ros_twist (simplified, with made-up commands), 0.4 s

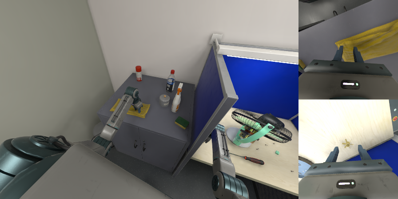R 675 -184 792, 5 12 -99, -92 40 0, 62. L 591 362 975, 14 -4 -99, 30 95 0, 32. Camera 130 36 1635, 65 31 -70, 43 -90 0

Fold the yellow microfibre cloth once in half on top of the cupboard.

right_twist: {linear: {x: 0.000, y: 0.001, z: -0.054}, angular: {x: 0.00, y: 0.00, z: 0.02}}
right_gripper: {position: 0.062}
left_twist: {linear: {x: -0.031, y: 0.150, z: 0.000}, angular: {x: -0.01, y: 0.00, z: 0.69}}
left_gripper: {position: 0.032}
